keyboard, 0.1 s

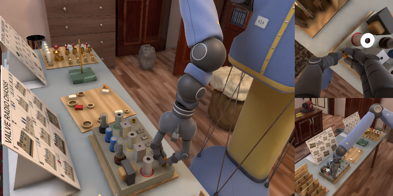R 107 564 509, -13 99 -7, -94 -10 33, 3, tips 0 -14 177, 15 11 178, -15 11 179. Base. Camera 651, 4 55 83, 100 -8 0

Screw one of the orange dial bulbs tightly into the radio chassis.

> x3 thumb 0 9 -3 index 0 1 -2 middle 0 -5 -2
